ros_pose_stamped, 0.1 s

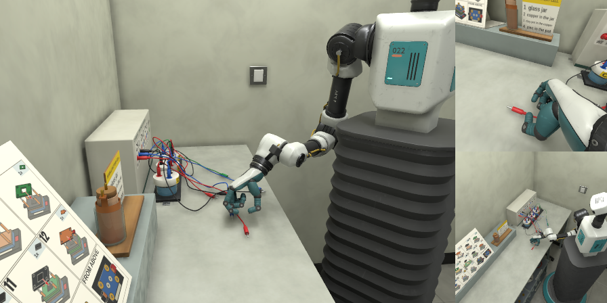R 373 -272 37, 31 37 -87, 77 -64 0, 13, tips 17 27 107, 17 67 108, 6 43 74, -10 40 66, -21 40 60. Base. Camera 1002 259 512, -69 -65 -33, -69 73 0
pose: {position: {x: 0.3734, y: -0.2722, z: 0.0367}, orientation: {x: -0.876, y: -0.411, z: -0.229, w: 0.106}}
gripper: {position: 0.0132}
thumb: {thumb_x: 0.0173, thumb_y: 0.0269, thumb_z: 0.1067}
index: {index_x: 0.0175, index_y: 0.0669, index_z: 0.1079}
middle: {middle_x: 0.0063, middle_y: 0.0433, middle_z: 0.0739}
ring: {ring_x: -0.0100, ring_y: 0.0400, ring_z: 0.0662}
little: {little_x: -0.0210, little_y: 0.0395, little_z: 0.0597}
base: {forward: 0.0000, left: 0.0000, turn_left: 0.000}

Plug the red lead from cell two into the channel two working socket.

pose: {position: {x: 0.3799, y: -0.2632, z: 0.0276}, orientation: {x: -0.879, y: -0.407, z: -0.226, w: 0.104}}
gripper: {position: 0.0135}
thumb: {thumb_x: 0.0174, thumb_y: 0.0269, thumb_z: 0.1067}
index: {index_x: 0.0175, index_y: 0.0668, index_z: 0.1081}
middle: {middle_x: 0.0063, middle_y: 0.0434, middle_z: 0.0738}
ring: {ring_x: -0.0100, ring_y: 0.0400, ring_z: 0.0663}
little: {little_x: -0.0215, little_y: 0.0394, little_z: 0.0589}
base: {forward: 0.0000, left: -0.0001, turn_left: 0.000}
